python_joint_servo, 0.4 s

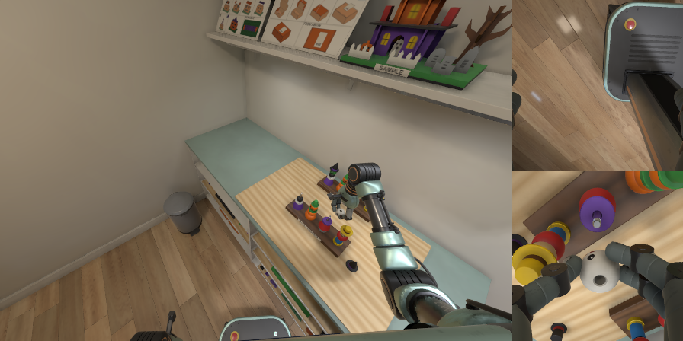R joints 17 24 94 24 -111 -2, 492 -372 981, 0 -1 -100, 100 5 0, 23, tips 0 -20 145, 12 14 145, -12 24 147. L joints -52 4 121 2 -70 92, 125 249 806, 0 0 -100, -1 -100 0, 126, tips 0 75 145, 12 -74 147, -12 -74 147. Torso joints 850. Base. Camera 132 -5 1614, 70 -4 -71, -5 -100 0
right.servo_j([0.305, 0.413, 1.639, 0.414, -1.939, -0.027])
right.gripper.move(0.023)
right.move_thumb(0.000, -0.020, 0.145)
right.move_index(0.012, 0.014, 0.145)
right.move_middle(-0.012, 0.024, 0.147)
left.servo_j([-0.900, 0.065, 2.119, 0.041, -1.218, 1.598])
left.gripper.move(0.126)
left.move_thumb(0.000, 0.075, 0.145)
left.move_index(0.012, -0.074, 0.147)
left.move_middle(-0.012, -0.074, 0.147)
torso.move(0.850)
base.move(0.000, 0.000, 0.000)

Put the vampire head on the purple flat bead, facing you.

right.servo_j([0.308, 0.325, 1.694, 0.337, -1.993, 0.176])
right.gripper.move(0.008)
right.move_thumb(0.000, -0.015, 0.143)
right.move_index(0.012, 0.016, 0.144)
right.move_middle(-0.012, 0.013, 0.144)
